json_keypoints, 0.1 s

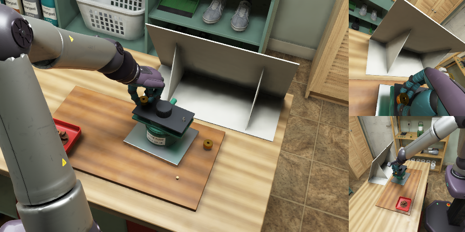R 558 -6 1023, 0 1 -100, 74 -67 0, 17, tips 16 29 124, 25 62 126, 6 60 125, -10 43 56, -22 42 51. Base. Camera -229 -196 1836, 67 9 -73, 20 -98 6
{"arm": {"points": [557.8, -6.4, 1143.0, 543.8, 6.7, 1023.1, 571.4, -18.3, 1022.9], "thumb": [16.4, 28.8, 124.1], "index": [24.7, 61.7, 126.2], "middle": [6.4, 60.3, 125.0], "ring": [-10.2, 42.6, 55.6], "little": [-21.8, 42.0, 51.0]}, "base": [0.0, 0.0, 0.000]}

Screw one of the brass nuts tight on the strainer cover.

{"arm": {"points": [557.6, -2.9, 1143.4, 555.4, 7.6, 1023.4, 560.2, -14.5, 1023.5], "thumb": [21.5, 52.7, 115.4], "index": [21.8, 45.7, 120.2], "middle": [5.9, 50.2, 120.6], "ring": [-10.4, 42.9, 55.1], "little": [-21.1, 41.1, 51.8]}, "base": [-0.1, 0.0, 0.000]}
